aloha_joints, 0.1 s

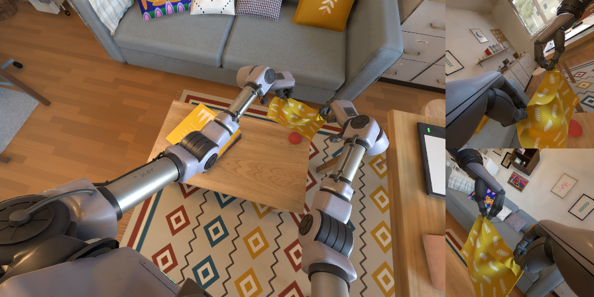R joints 47 -7 52 37 -52 -45, 752 -79 799, 29 29 -91, 72 57 41, 0, tips 15 45 121, 21 54 124, 5 56 125, -11 51 122, -29 52 110. L joints 48 -6 52 37 -52 -45, 753 80 798, 29 -29 -91, -72 56 -40, 0, tips 14 -36 125, 21 -50 125, 5 -48 126, -11 -47 122, -28 -48 109. Torso joints 340. Base. Camera 206 31 1427, 30 20 -93, 56 -83 0
[0.831, -0.111, 0.899, 0.647, -0.912, -0.791, 0.00, 0.014, -0.036, 0.125, 0.021, -0.050, 0.125, 0.005, -0.048, 0.126, -0.011, -0.047, 0.122, -0.028, -0.048, 0.109, 0.826, -0.114, 0.909, 0.645, -0.912, -0.791, 0.00, 0.015, 0.045, 0.121, 0.021, 0.054, 0.124, 0.005, 0.056, 0.125, -0.011, 0.051, 0.122, -0.029, 0.052, 0.110, 0.340, 0.000, 0.000, 0.000]

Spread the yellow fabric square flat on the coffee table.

[0.831, -0.112, 0.914, 0.640, -0.923, -0.779, 0.00, 0.017, -0.056, 0.118, 0.020, -0.038, 0.120, 0.005, -0.041, 0.123, -0.010, -0.048, 0.122, -0.028, -0.048, 0.109, 0.824, -0.115, 0.928, 0.635, -0.925, -0.777, 0.00, 0.016, 0.053, 0.118, 0.021, 0.049, 0.122, 0.005, 0.053, 0.123, -0.011, 0.052, 0.122, -0.029, 0.052, 0.110, 0.316, 0.000, 0.000, 0.000]
